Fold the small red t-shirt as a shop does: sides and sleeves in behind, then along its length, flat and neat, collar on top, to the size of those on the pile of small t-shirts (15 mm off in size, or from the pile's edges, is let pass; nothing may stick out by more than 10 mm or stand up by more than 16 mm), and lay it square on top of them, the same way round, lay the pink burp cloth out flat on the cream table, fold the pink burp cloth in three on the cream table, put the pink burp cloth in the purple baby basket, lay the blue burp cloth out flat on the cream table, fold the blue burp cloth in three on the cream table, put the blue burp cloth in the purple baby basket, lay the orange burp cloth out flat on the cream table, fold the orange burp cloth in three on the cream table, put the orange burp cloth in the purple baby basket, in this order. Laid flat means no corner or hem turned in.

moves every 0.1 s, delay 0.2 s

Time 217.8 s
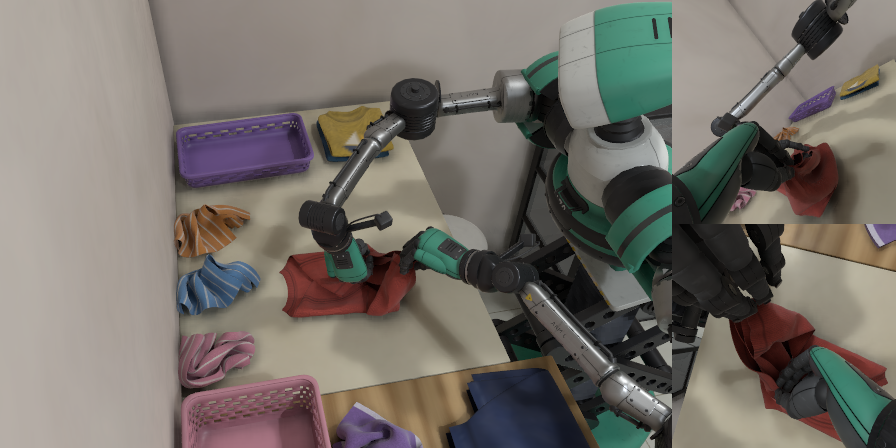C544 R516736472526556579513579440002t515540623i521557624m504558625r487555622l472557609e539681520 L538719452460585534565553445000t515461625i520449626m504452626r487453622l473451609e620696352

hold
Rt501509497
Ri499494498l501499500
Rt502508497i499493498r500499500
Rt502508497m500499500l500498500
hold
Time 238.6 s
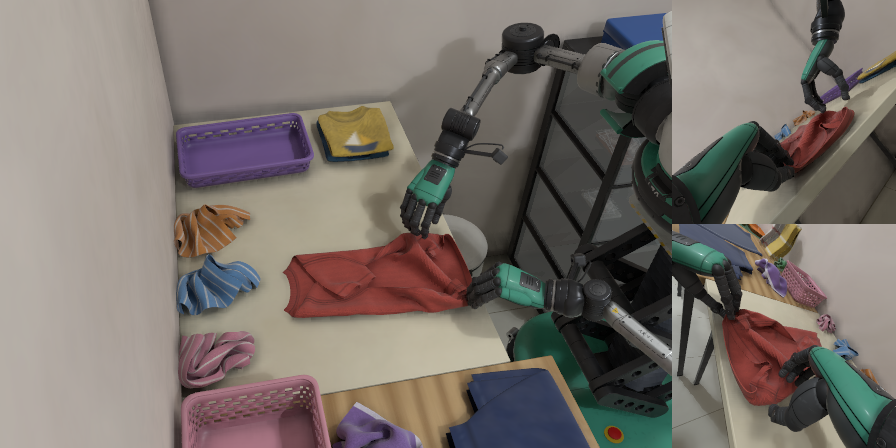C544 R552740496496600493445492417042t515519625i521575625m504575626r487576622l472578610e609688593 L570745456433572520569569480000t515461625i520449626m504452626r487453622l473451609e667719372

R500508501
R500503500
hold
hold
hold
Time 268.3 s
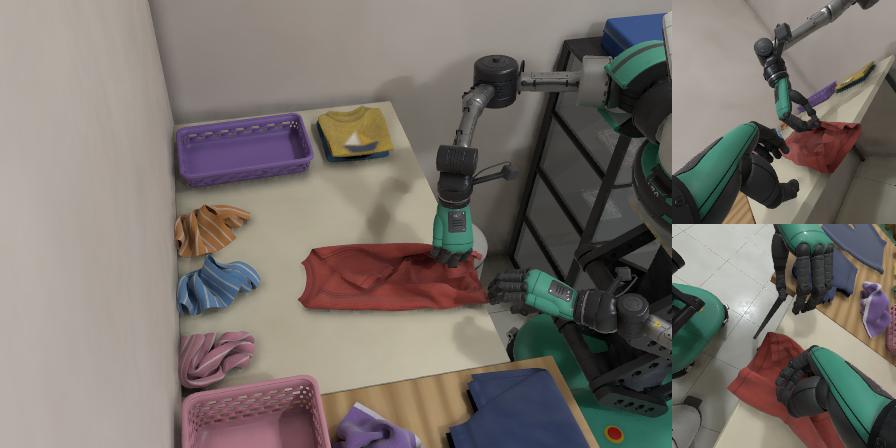C544 R561737476496591540509541409000t516545621i521558625m504556624r487553622l472555609e587688557 L582736444446579529569562463040t515480624i521426625m504425625r488425621l473423610e680694360

R498500509
R498501509
R499502509
R499502508
R499503507
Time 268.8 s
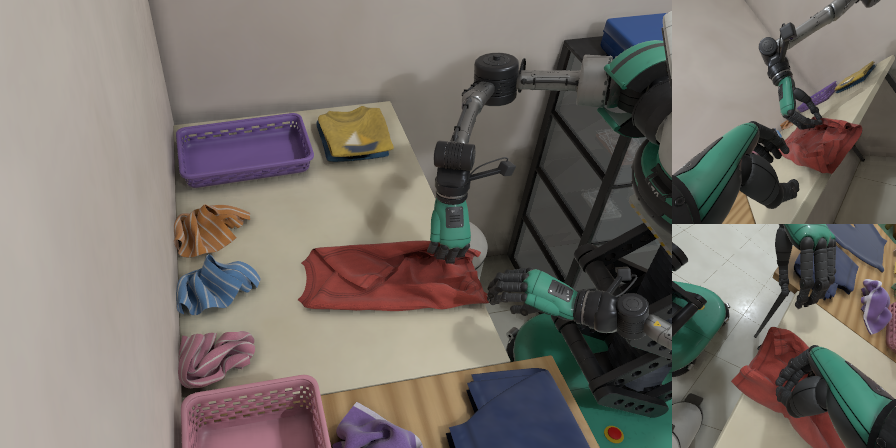C544 R560737480496591540509541409000t516545621i521558625m504556624r487553622l472555609e588688560 L582736444446579529569562463040t515480624i521426625m504425625r488425621l473423610e680694360

R499504506501500500500
R499506505502500500500
R500507503504500500500
R501509501505500500500
R502509500505500501500
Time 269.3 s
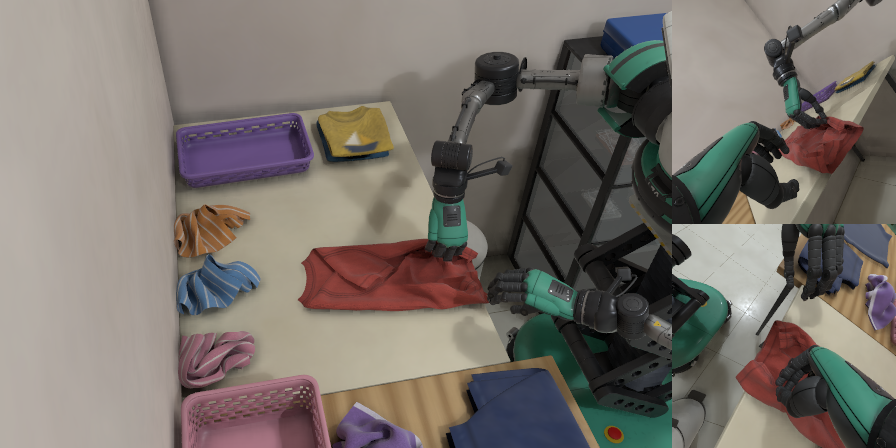C544 R560740483496591542509542410000t516545621i521558625m504556624r487553622l472555609e589689562 L582736444446579529569562463040t515480624i521426625m504425625r488425621l473423610e680694360

R502508499504500501500
R502506498503500500500
R502506497502500500500
R502505496502500500500
R501503497
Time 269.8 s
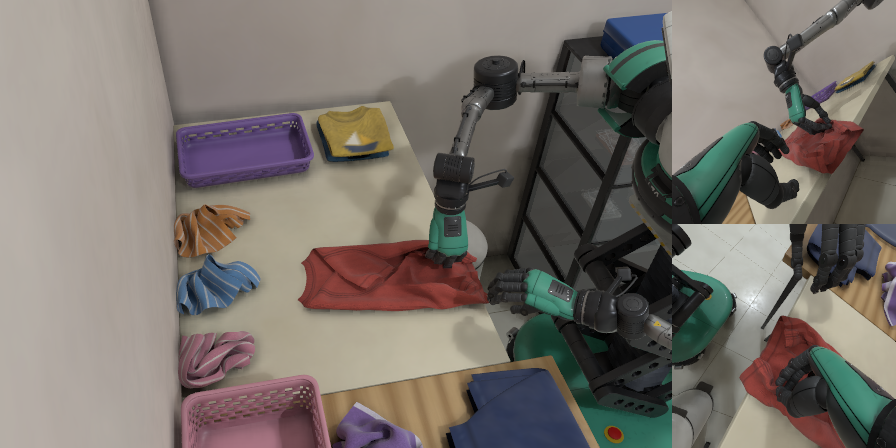C544 R561744483495587549509549413000t516545621i521558625m504556624r487553622l472555609e588690559 L582736444446579529569562463040t515480624i521426625m504425625r488425621l473423610e680694360

hold
R501500500
hold
hold
R501499500
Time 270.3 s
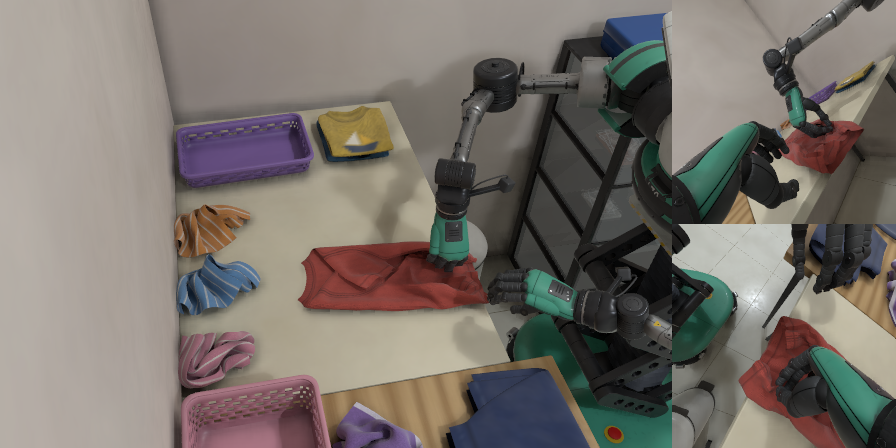C544 R561745482495586550509550414000t516545621i521558625m504556624r487553622l472555609e588690557 L582736444446579529569562463040t515480624i521426625m504425625r488425621l473423610e680694360

R503499500
R504500499
R504500499
R504500499
R504499499
R502499501t501503499i500494498m500499500r500502500l500502500
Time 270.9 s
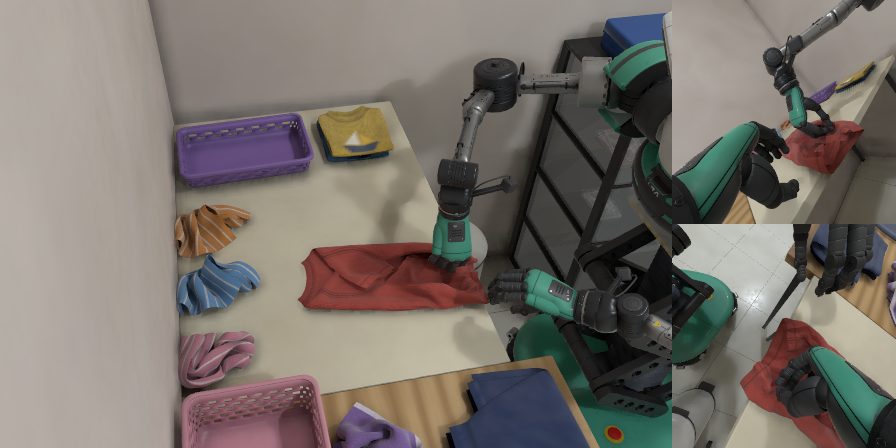C544 R562745482495587550509550414000t516545621i521558625m504556624r487553622l472555609e588690558 L582736444446579529569562463040t515480624i521426625m504425625r488425621l473423610e680694360

R501498502t500494502i500499500m500503501r500506500l500506500
R500497502t499485503i500506500m500508501r500511500l500507500e500495502
R500497501t499488503i500503501m500504501r500506500l500506500
R501497498t500487501i500508500m500507500r500508500l500509500
R502496495t500496500i500502500m500502500r500502500l500504500
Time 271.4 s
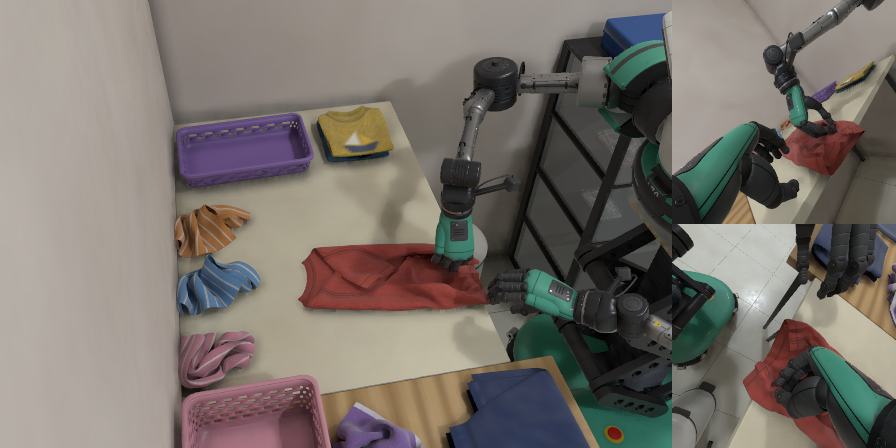C544 R563745482495587550509550414004t515539623i521558625m504559625r487559622l472560609e588689558 L582736444446579529569562463040t515480624i521426625m504425625r488425621l473423610e680694360

R502491492t500493500i500507500m500507500r500507500l500508500
R501487493
R500482495
R498478498
R496478500498501500500
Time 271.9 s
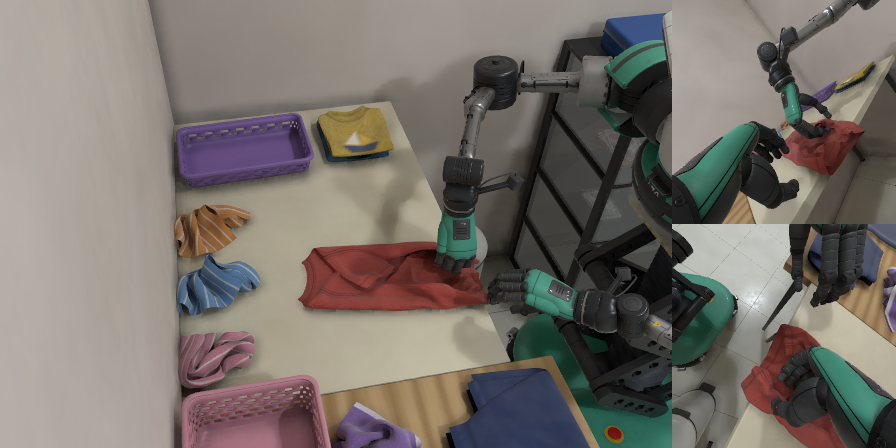C544 R564741480495587550509550414027t515526624i521568626m504568625r487568622l472570610e587688556 L582736444446579529569562463040t515480624i521426625m504425625r488425621l473423610e680694360

R495482501495502500500
R494486504491503501500
R494488506488504501500
R492488510487506501500
R491489514486506500500
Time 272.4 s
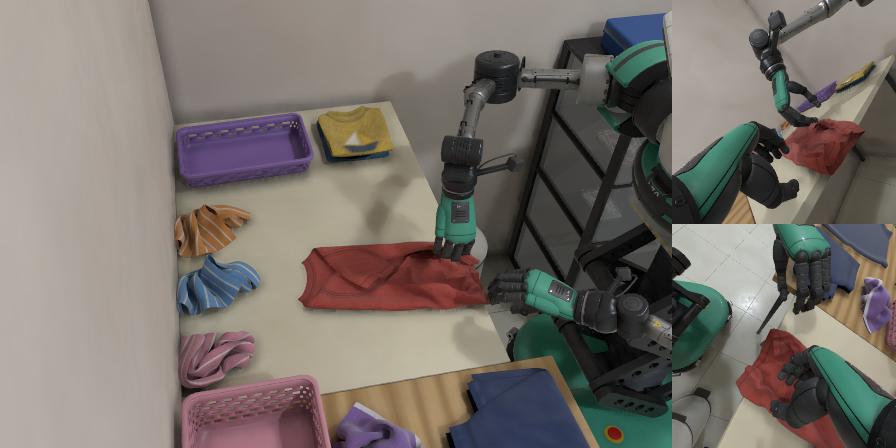C544 R562731479496590544506544410029t515525624i521569626m504569625r487570622l472572610e588685559 L582736444446579529569562463040t515480624i521426625m504425625r488425621l473423610e680694360

R490490518485506500500
R489492521485506501500e517503533
R488493522486506501500e518502532
R489495524487505501500
R490497524488505500500
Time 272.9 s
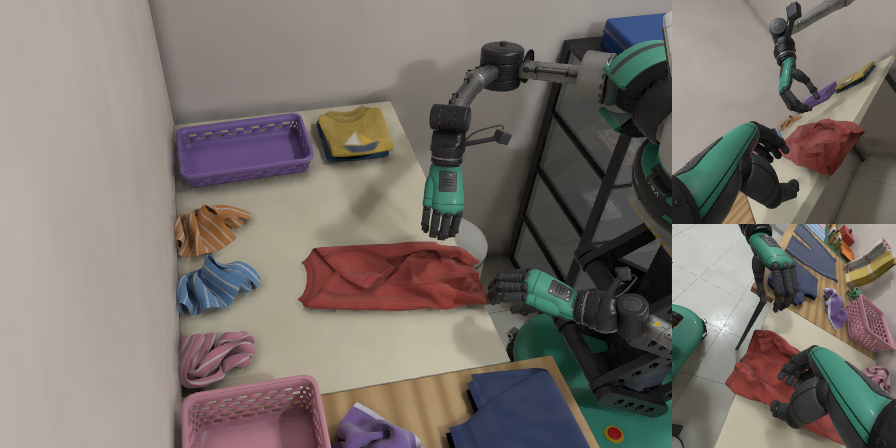C544 R557726486499598519496519402030t515525624i521569626m504569625r487570622l472572610e594687574 L582736444446579529569562463040t515480624i521426625m504425625r488425621l473423610e680694360

R490497523488504500500
R490498523489504500500
R491499521491504501500
R495500513495502501500
hold
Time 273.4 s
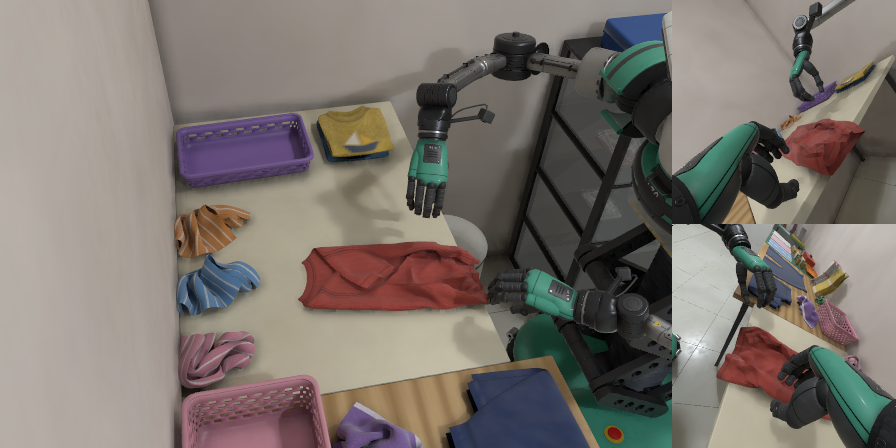C544 R551724497499600496487496401030t515525624i521569626m504569625r487570622l472572610e604690588 L582736444446579529569562463040t515480624i521426625m504425625r488425621l473423610e680694359

R500500500
hold
L499499500
L497496501498503498500
L494493502496506496500t500499500
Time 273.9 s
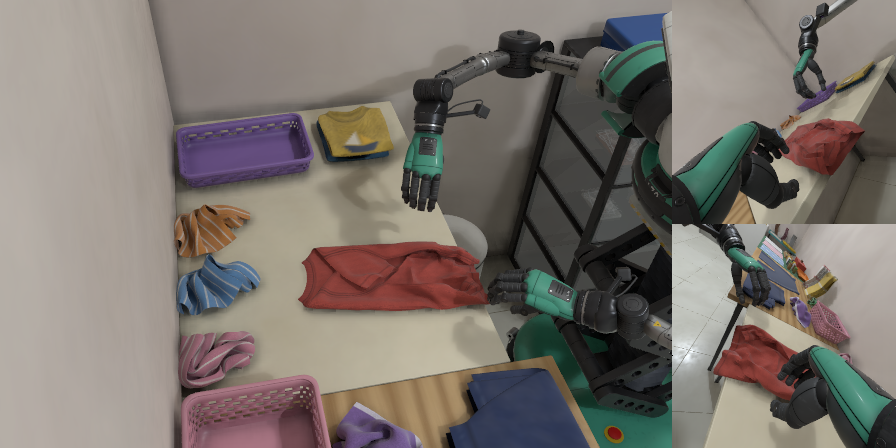C544 R550724500498600492486491401030t515525624i521569626m504569625r487570622l472572610e607690591 L582736444446579529569562463040t515480624i521426625m504425625r488425621l473423610e680694360

L492491503495507495500t500500501m500501500
L492491503494508495500
L492491503494508494500
L491491503495508494500t500498499r500501500l500501500
L491492504495509494500t500499499i500501500
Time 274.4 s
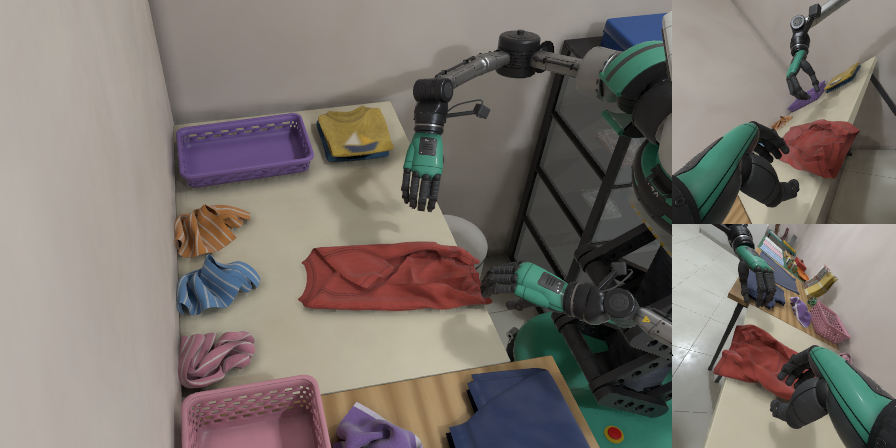C544 R550724500498600492486492401030t515525624i521569626m504569625r487570622l472572610e606690591 L579733445454584528569554452039t515480625i521426625m504426625r488425621l473423610e675691359

L490492504494509494500
L490493504493509493500
L490493505493510492500t500501500m500499500e475489505
L490494506493511492500t500496500i500502500m500501500e473490507
L489494506493511493500t500499500i500501500r500501500l500501500e472493509
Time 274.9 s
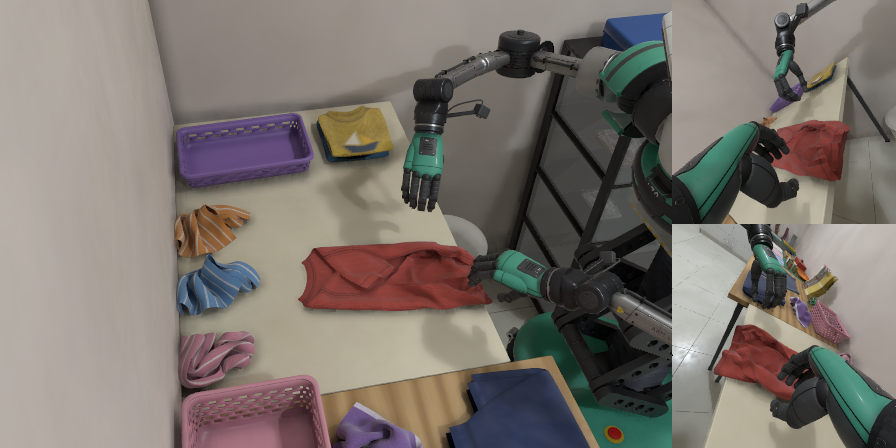C544 R550724500498600492486492401030t515525624i521569626m504569625r487570622l472572610e606690591 L574729446468592525566540436038t515479624i521427625m504426625r488426621l472424610e664686360

L489497506492511492500t500497500i500501500m500501500
L489497507492512492500t500501500
L489498508491512493500
L489499508490511494500i500499500
L488500508489511495500
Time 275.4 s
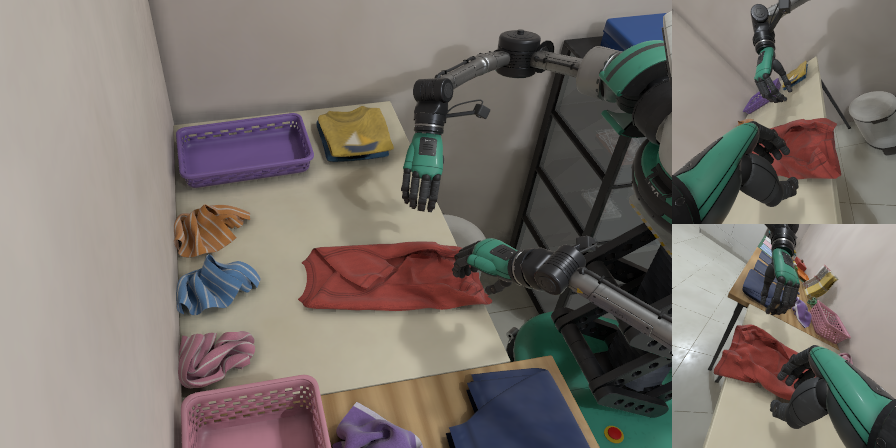C544 R550724500498600492486492401030t515525624i521569626m504569625r487570622l472572610e606690591 L569727449487598517555521419035t515477624i521428625m504427625r488427621l472425610e649682365

L488502509489511496500
L489504509489510497500
L490505509489510497500
L490505508489510497500
L491507508490509496500e478493523
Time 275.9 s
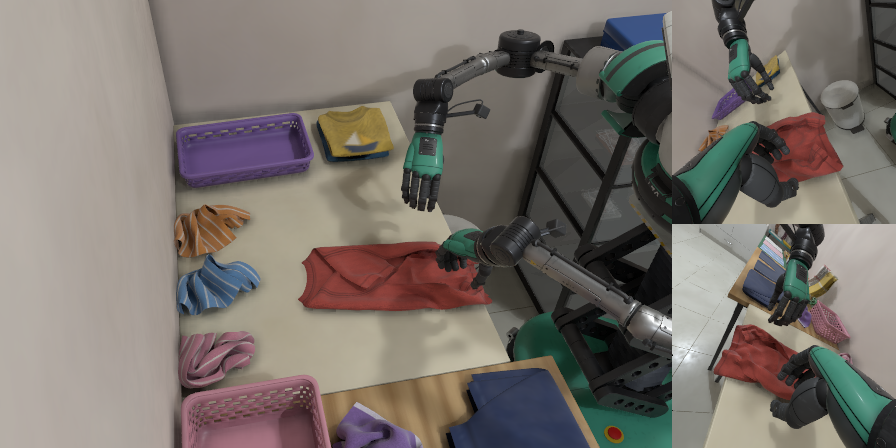C544 R550724500498600492486492401030t515525624i521569626m504569625r487570622l472572610e606690591 L563728453499600499538500408036t515478624i521427625m504427625r488427621l472425610e633680375

L493508507490509497500
L495508506491508497500
L498509505493507498500
L499509504495505499500
L499513503
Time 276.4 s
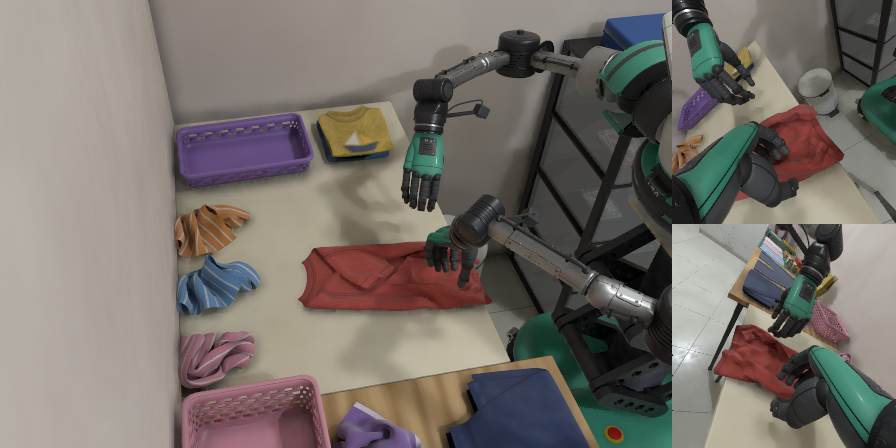C544 R550724500498600492486492401030t515525624i521569626m504569625r487570622l472572610e606690591 L559732456504598481521480404036t515478624i521427625m504427625r488427621l472425610e622678387

L500517502
L500520502500500500500
L500519501
L500513501
hold
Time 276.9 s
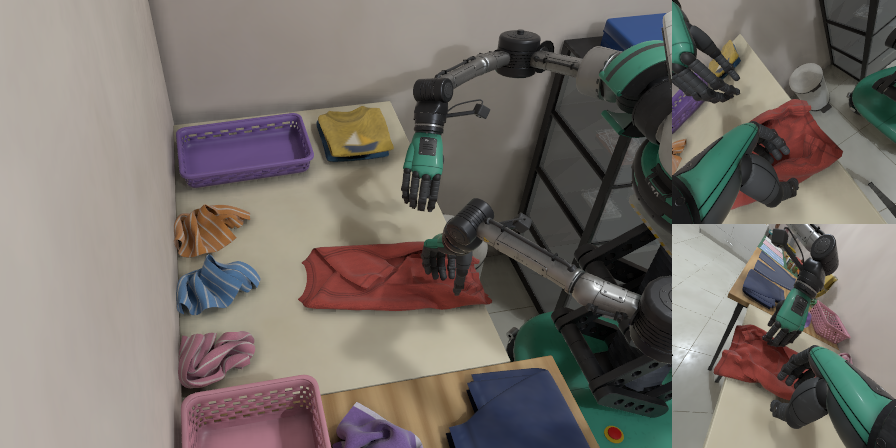C544 R550724500498600492486492401030t515525624i521569626m504569625r487570622l472572610e606690591 L558740458504597476516476404036t515478624i521427625m504427625r488427621l472425610e619681390

hold
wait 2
L500501499
L500502500t500498500i500502500m500502500r500502500l500502500
Li500501500m500500501r500503500l500503500
Lt501493499i500504499m500501500
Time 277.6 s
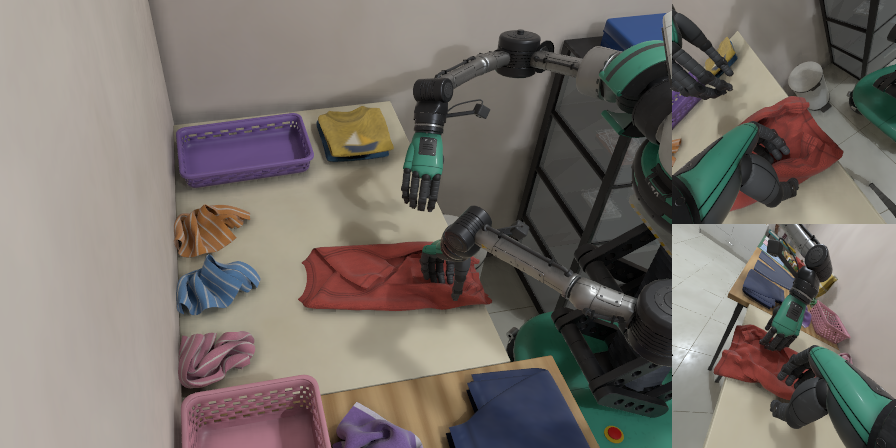C544 R550724500498600492486492401030t515525624i521569626m504569625r487570622l472572610e607690591 L558743458504597476516476404036t515478624i521427625m504427625r488427621l472425610e619683390

L501500500t500501500i500499500
Lt500496500i500503500m500502500r500504500l500504500
Lt500490498i500505499m500504499
Lt501485496i500509498m500505499
Lt501487497i500508499m500505499r500503500l500503500
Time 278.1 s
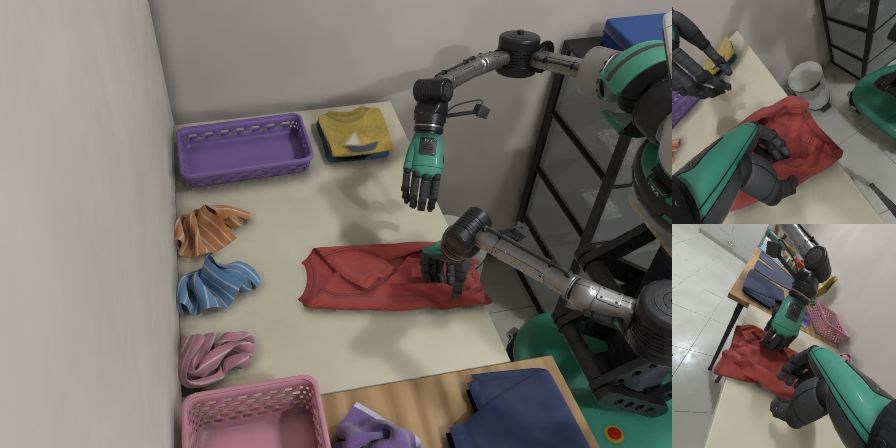C544 R550724500498600492486492401030t515525624i521569626m504569625r487570622l472572610e606690591 L558744458504597476517476404031t515475624i521429625m504429625r488431621l472429610e619683390

L500500500t501492498r500503500l500503500
Li500504500m500503500r500503500l500504500
Lt500496499i500504499m500504499r500504500l500504500
hold
L500500501t500497500i499503500m500503500r500503500l500503500
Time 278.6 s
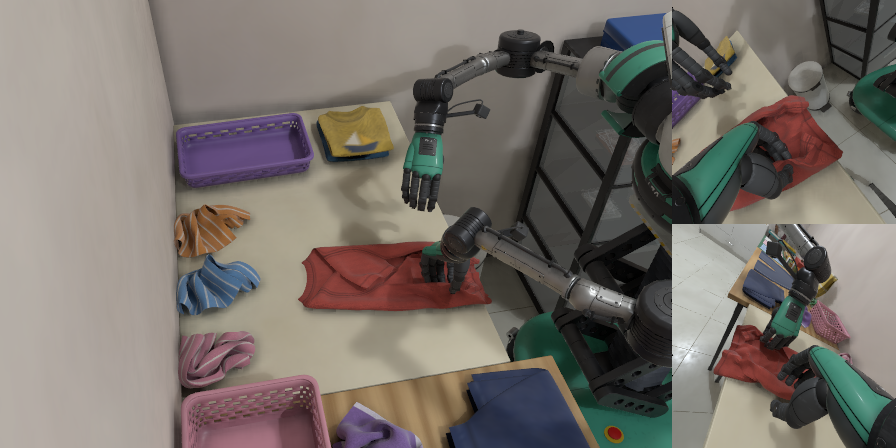C544 R550724500498600492486492401030t515525624i521569626m504569625r487570622l472572610e606690591 L558744458504597476517476404006t517459620i521440624m504435624r488436621l472434610e619683390

Lt500497500r500502500
L500501500t500497499i500503499m500502500r500502500l500502500
Lt500495499i500504499m500503500r500503500l500503500
Li500505499m500503500
hold
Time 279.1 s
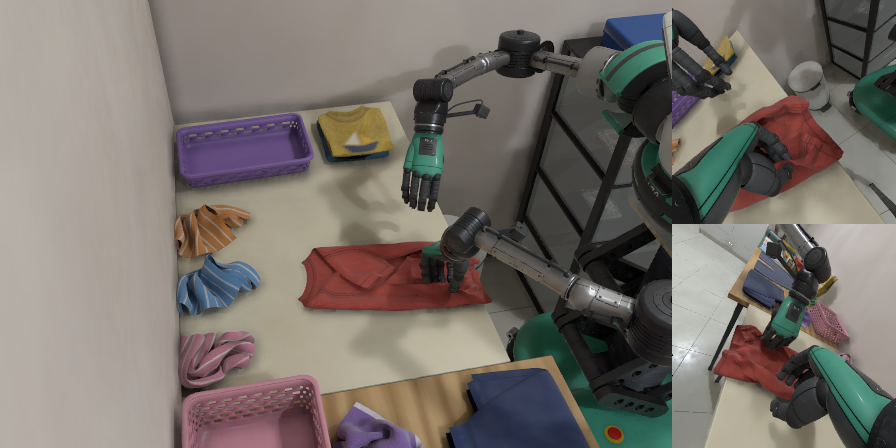C544 R550724500498600492486492401030t515525624i521569626m504569625r487570622l472572610e606690591 L558744458504597476516476404001t516457621i520442624m504439624r488440621l472439610e619683391

Lt500494498i500506498m500503499r500502500l501502500
Li500507498r500502500
L501496501499501500500t500493498r500502500l500502500
L501493501498502500500m500502500
L501491501498502500500r500501500e497491503
L501491501498502499500t500492497i499508497m500503499r500502500l500501500
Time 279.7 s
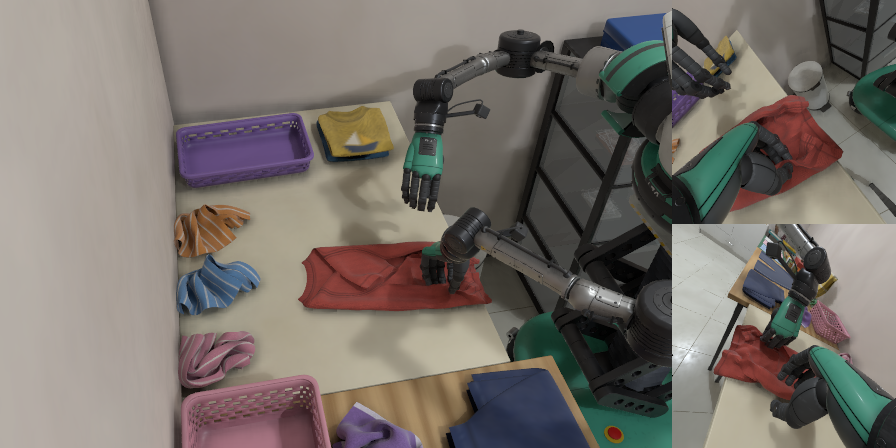C544 R550724500498600492486492401030t515525624i521569626m504569625r487570622l472572610e606690591 L558744458504597476516475404000t517456621i521442625m504442624r488444621l473443610e619683391

L501491502498502499500
L502492503497502500500l500501500
L502494503497503500500i500509497
L503496503496502499500
L502498504494499499500
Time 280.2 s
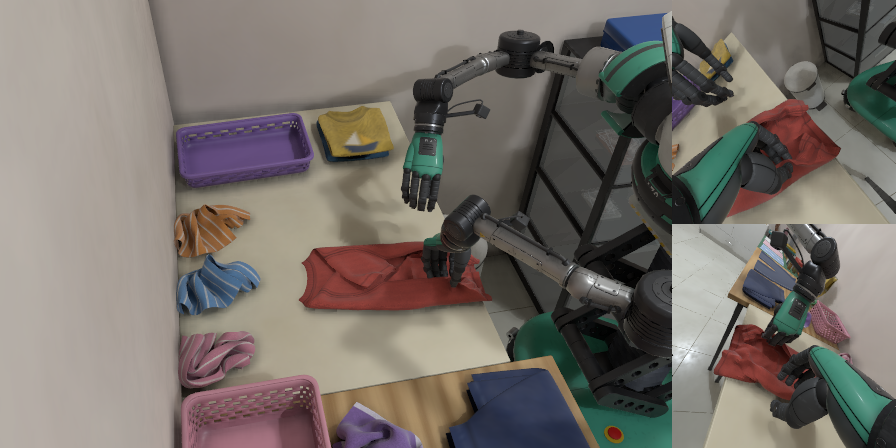C544 R550724500498600492486492401030t515525624i521569626m504569625r487570622l472572610e606690591 L559740459504596472512471405000t516456622i520442625m504443624r488447621l472444610e618679392

L502500506492497499500
L503500506491496499500
L503500506492496500500
L502499504495497500500
L501499502498499500500
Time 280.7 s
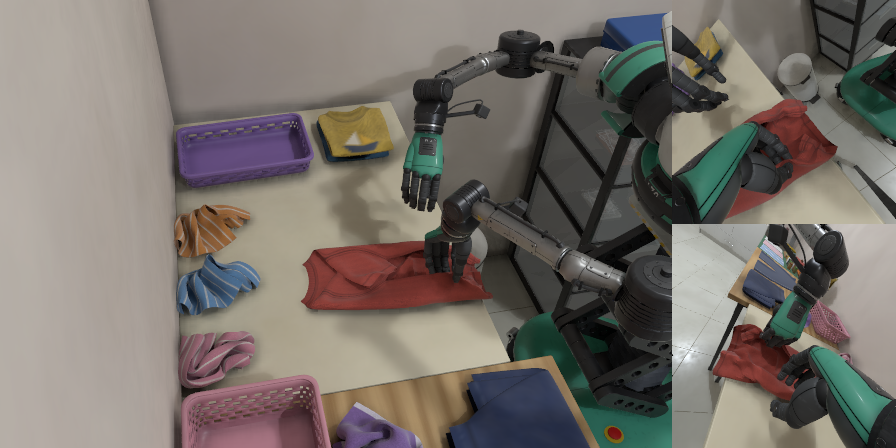C544 R550724500498600492486492401030t515525624i521569626m504569625r487570622l472572610e606690591 L560739461506592461513460409000t517456622i521442625m504443624r488447621l472444610e615676398

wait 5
L501500500
hold
hold
hold
hold
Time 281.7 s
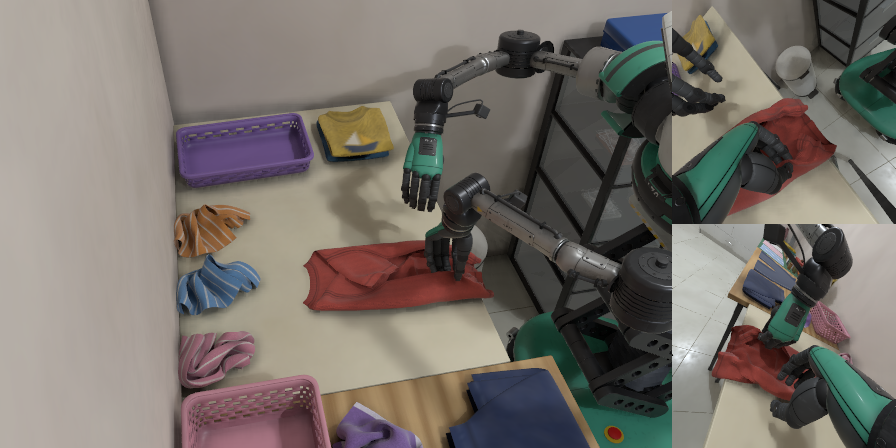C544 R550724500498600492486492401030t515525624i521569626m504569625r487570622l472572610e606690591 L561739462507590457515456411000t517456622i521442625m504443624r488447621l472444610e614675400

R506500503498504501500t500499500i500501500m500501500r500501500l500501500 L501502501499500500500
R511501506495508502500t500498500i500502500m500502500r500502500l500502500 L501505502498500499500
R515502509494511502500 L501507502498500499500
R516502510493512503500t500498500i500502500r500502500l500502500 L501508502498500500500
R518503510493513503500t501498500m500502500r500502500 L501509502497500500500
R519503510493514503500t501498500i500502500l500502500 L501508502497500500500
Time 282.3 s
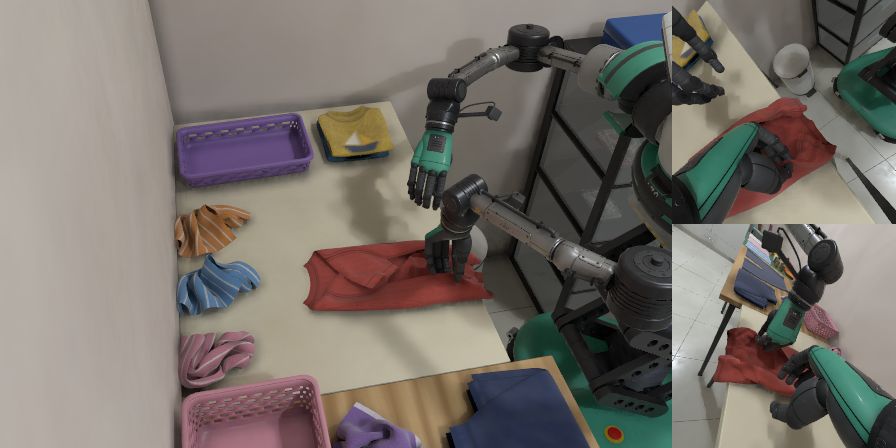C544 R554725503495599485474484405033t514523624i521571626m504571625r487571622l472573610e613689597 L561741462508589455515454413000t517456622i521442625m504443624r488447621l472444610e613676401

R519503510493514503500t500498500m500502500r500502500 L501507502498500500500
R518503509493513503500t500498500i500502500m500502500l500502500 L500506501498500500500
R516503508494511503500t500498500 L500503500t500496498i499506498m500501500r500498500l500499500
R513502506495509502500r500501500 L501500498t499505501i500501500m500498501r500494500l500495500
R508501503497505501500 L501498498t498513502i500494500m500493501r500489500l500492500
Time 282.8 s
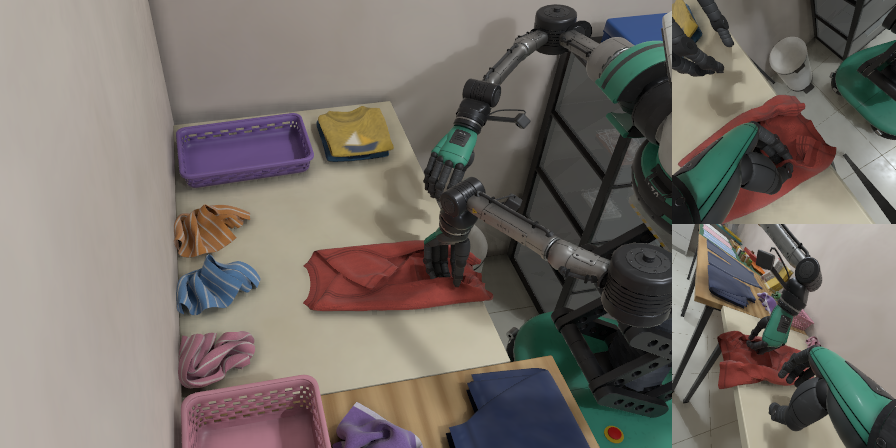C544 R563726507484595474453470417038t515520624i521574626m504574625r487574622l472576610e630683607 L561745463509587451515450415000t517456622i521442625m504443624r488447621l472444610e612678404

L500497501t498511503i500496501m500495501r500493500l500494500
L499497505t499513502i500491501m500492501r500492500l500491500
L498496509t500505501i500497500m500498500r500498500l500496500e497495508
L498492510t500507500i500494500m500494500r500494500l501493500
L498487509
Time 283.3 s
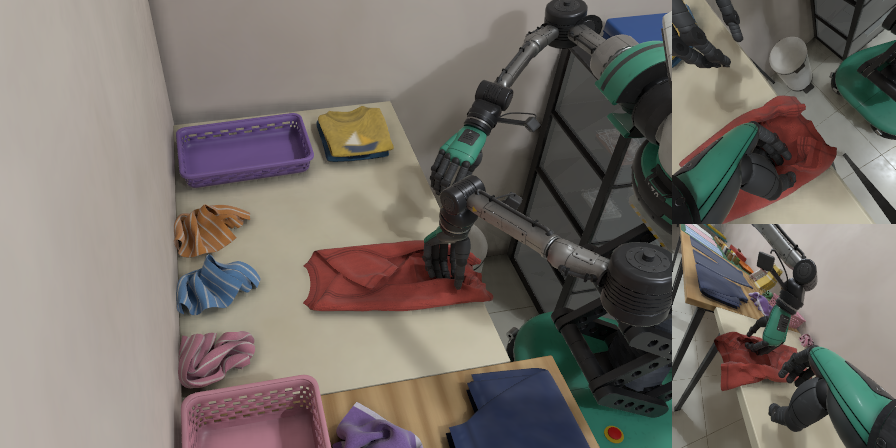C544 R566727509481594472448466421040t515519624i521574626m504574625r487575622l472576610e636680610 L561744464508587451515450415020t515471625i521436626m504435625r488435621l472434610e612677404

L499480506
R500500500 L500477502
L501480500501499501500
L501485499503497501500i500499500m500499500r500499500l500499500
L501490498505495502500
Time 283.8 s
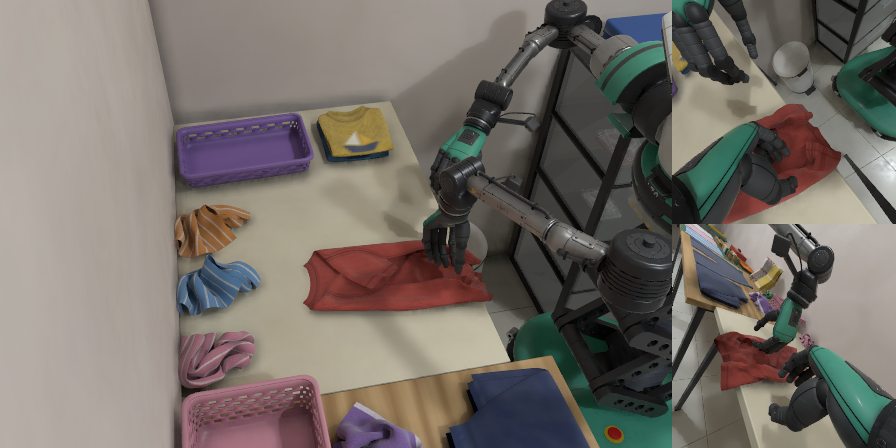C544 R566727509481594472449466421040t515519624i521574626m504574625r487575622l472576610e636680610 L560735467508587451515450415030t514476624i521431626m504431625r488431621l473429610e611673407

L501492498507493504500t501501500i500499500r500499500l500498500
L502493497509491505500r500499500
L504494495510491505500t500501500i500499500m500499500r500499500
L505495493510490506500t500501500e514498474
L506494493510490506500t500501500i500499500m500499500r500499500l500499500
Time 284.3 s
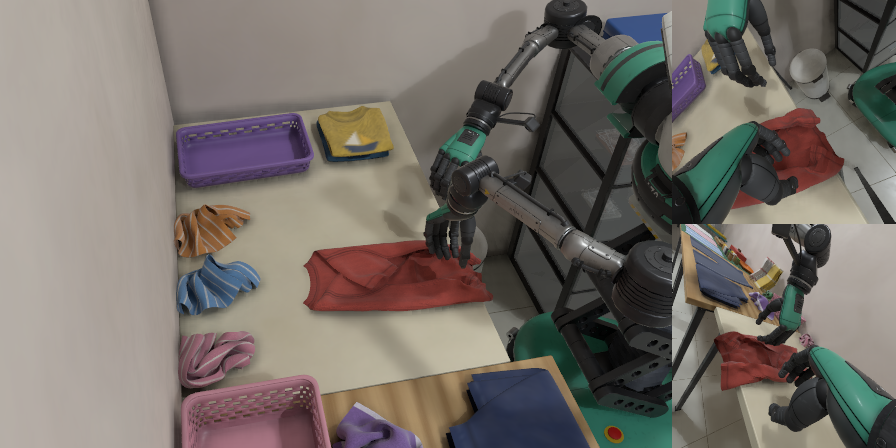C544 R566727509481594472449466421040t515519624i521574626m504574625r487575622l472576610e636680610 L561731466507592462528462412031t515476624i521430626m504430625r488429622l473427610e614672400

L507494491510490506500t500501500
L508496490511489506500t500502500i500499500m500499500r500499500
L509496489511489506500
L511496488511490506500i500499500m500498500r500499500l500499500
L512497487511490506500
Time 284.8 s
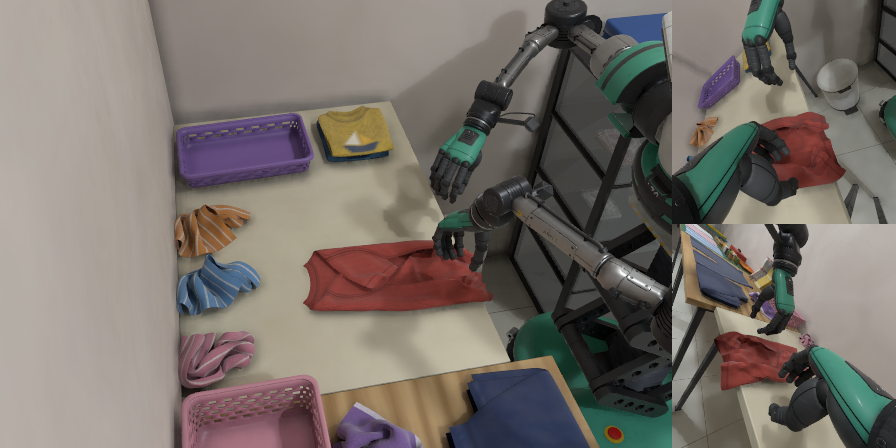C544 R566727509481594472449466421040t515519624i521574626m504574625r487575622l472576610e636680610 L564728463502598481549483414034t515478624i521429626m503429625r488428622l473426610e623673385

L512498486510490505500t500501500i500499500r500499500l500498500
L512498486510490505500
L513498486509491505500t500501500i500499500r500499500
L513499486509491505500
L513499486508492504500t500501500i500499500m501499500r500499500
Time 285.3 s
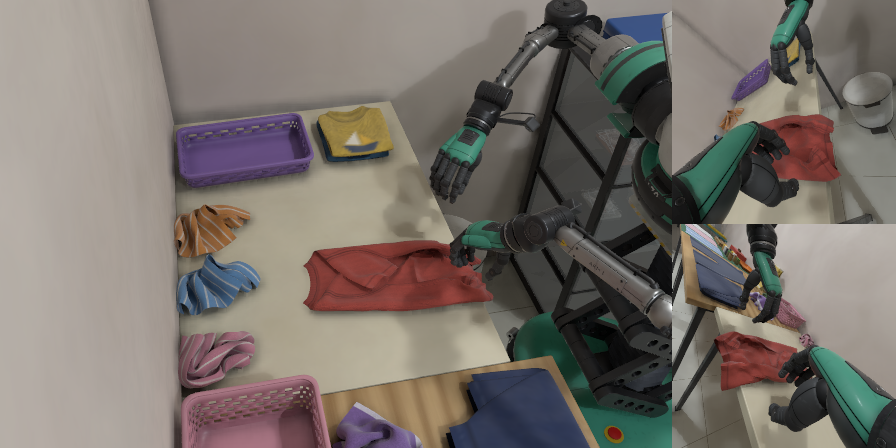C544 R566727509481594472449466421040t515519624i521574626m504574625r487575622l472576610e636680610 L570727456492600500564505424037t515479624i521427626m503427625r488427622l473424610e638676371

L513500487508493504500
L512500487507493504500t500501500m500499500r500499500l500499500
L512500487507493504500
L511500488506494503500
L507500493504496502500
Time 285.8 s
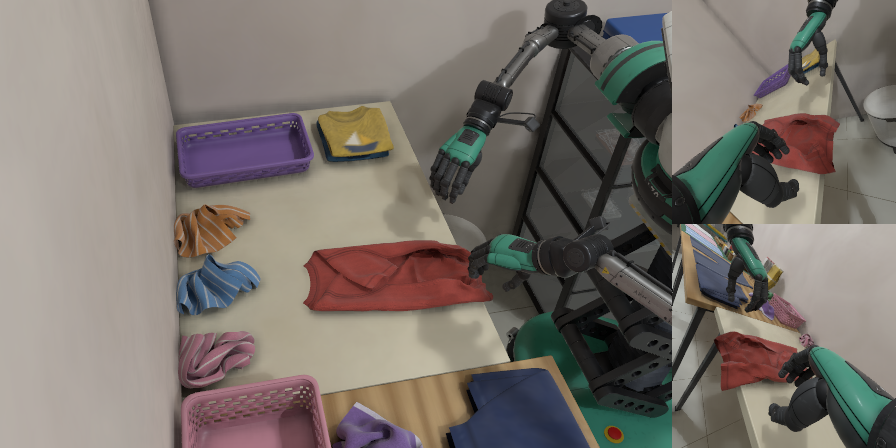C544 R566727509481594472449466421040t515519624i521574626m504574625r487575622l472576610e636680610 L576727450483598512574521436039t515480624i521426626m504426625r488425622l473424610e654679363

hold
hold
hold
L500499500
hold
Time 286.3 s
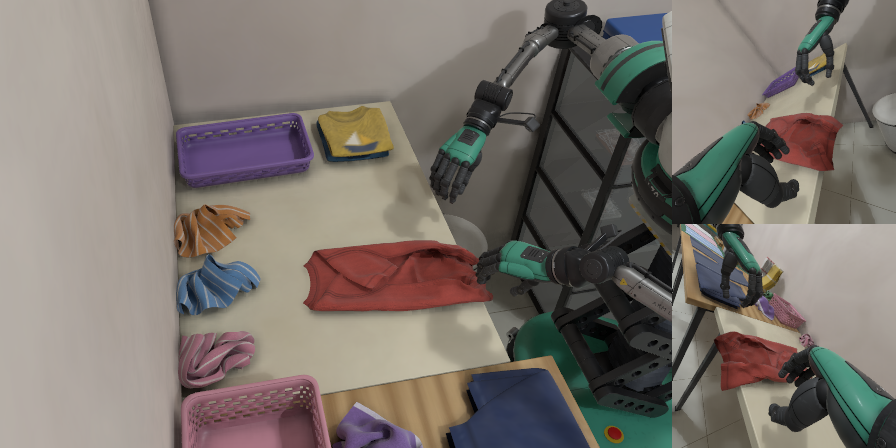C544 R566727509481594472449466421040t515519624i521574626m504574625r487575622l472576610e636680610 L579727447479597516576526440039t515480624i521426626m504426625r488425622l473423610e661681360

L499499499
hold
hold
hold
R501500500497502502500t500498500i500502500m500502500r500502500l500502500 L501500500502498503500t500502500i500498500m500498500r500498500l500498500
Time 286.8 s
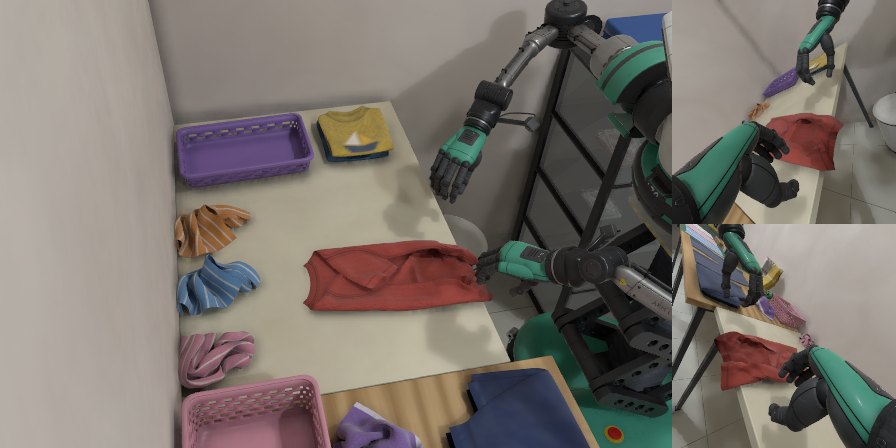C544 R566727509481594472449466421040t515519624i521574626m504574625r487575622l472576610e636680610 L578726447480597516576526440039t515480624i521426626m504426625r488425622l473423610e661681360

R501501500494503505500l500503500 L502500500504497506500
R502502500493504506500t500497500i500503500m501503500r500503500l500504500 L503501500505496508500t500503500i500497500m500497500r500497500l500497499
R503502499493504506500l501502500 L503502500506495509500m500499500r500499500
R503502498494504506500t500496500i500504500m500503500r500504500l501503500 L502502501506496508500t500504500i500496500m500497500r500497500l500497500
R502503498494504506500 L502503501505496507500
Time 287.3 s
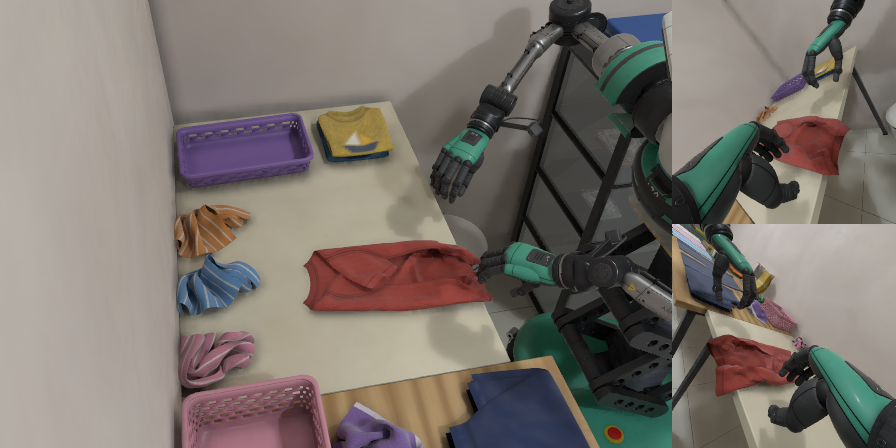C544 R566727508474590465447457427045t515517624i521577626m504577625r487577622l472580610e639679610 L579727447470593520576536446044t514483624i521424626m504423626r487423622l473421609e665682359

R502503497494503505500m500502500 L502503502504496507500
R502503497494503505500t500497500i500503500m500503500r500503500l500503500 L502503502504497507500t501503500i500497500m500497500r500497500l500498500
R502502497494503505500m500503500 L502503502504497507500
R502503497495503504500 L502503502504497506500l500498500
R503504496495503504500t500497500i500503500m500503500r500502500l500502500 L502503502504497506500t500503500i500498500m500497500r500497500l500497500
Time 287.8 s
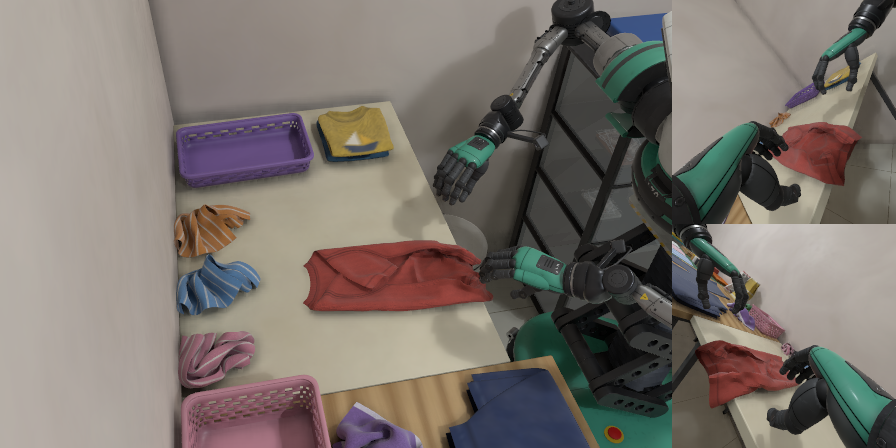C544 R567729506464583457448444435053t515513624i521581626m504581625r487582622l473584610e641679611 L579728448456586525573550455053t515487624i521419626m504420626r487419622l472417609e670686359

R504504494493503506500t500497500m500503500r500503500l500503500 L502504503505496508500l500497500
R505505493492504507500t500499500i499500500m500501500r501500500l500501500 L503506504506495510500t500501500i500500499m501500500r500499500l500499500
R507509490491504508500t500496500i499504500m500504500r500504500l500502499 L504509506506494511500t500504500i500496500m500496500r500496500l500497500e501516503
R509514486491505510500t500499500i500501500m500501500r500501500 L504512509506493512500t500501500i500499500m500500499r500499500l500499500
R510518484491505510500t500494500i500506500m500505500r500506500l500505499 L504516512506493513500t500505500i500494500m500494500r500495500l500497499
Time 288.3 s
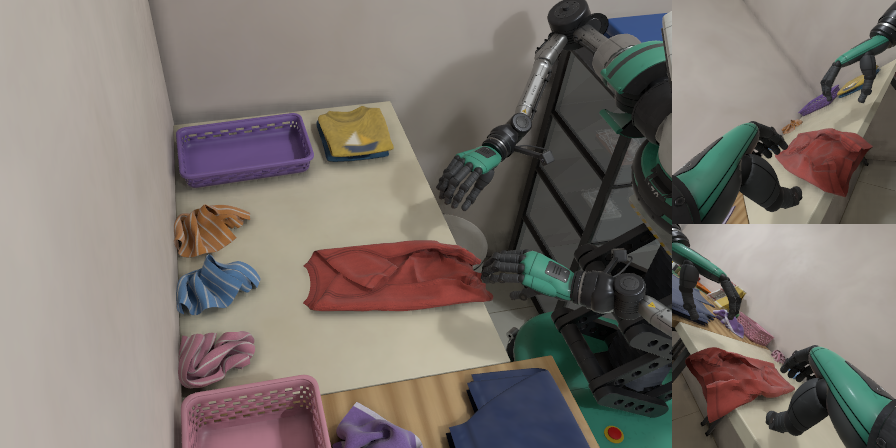C544 R569731504454574451450433446059t515510624i521584626m504584625r488584622l473587610e641681611 L580730450442577529568564465058t515490624i521418625m504417626r487416622l472414609e673692359

R510521484491505510500t500498500i500501500m500501500r500501500l500501500e464517485 L504520515506493513500t500501500i500499500m500499500r500499500
R508521485492504508500t500495500i500505500m500505500r500505500l500503499e465518483 L503521515505493512500t500506500i500494500m500494500r500494500l501497499
R505520487495503506500e470517483 L502521514504494510500r500496500
R504519490497503503500 L501520512502495507500
R504517491498503502500 L500520510501497504500l500499500
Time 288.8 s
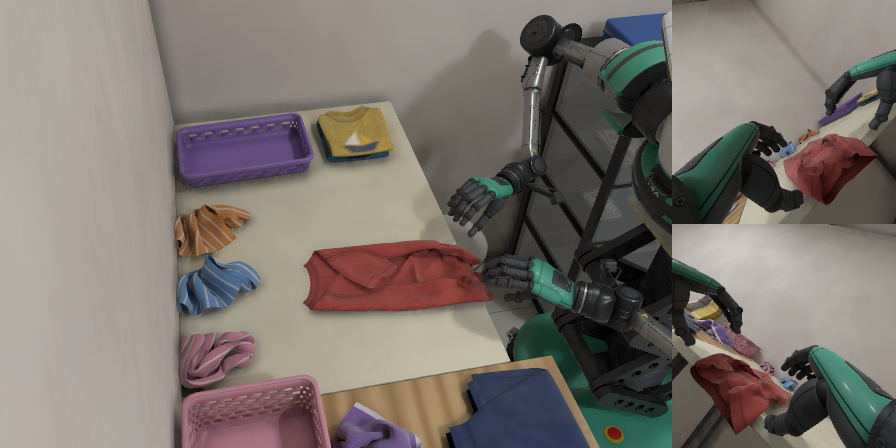C544 R573741496439557445458418462070t515504625i521590626m504590625r487590622l472591608e626689605 L581739457424559527556581481069t515495624i521411626m504411625r487410622l473409608e670707364

R503517492499502502500l500501500 L500519509501498502500
R502516493500502501500 L499518507501498502500l499498499
R501511496500501501500 L500513505
R500505499 L500506502
R500501500500500500500
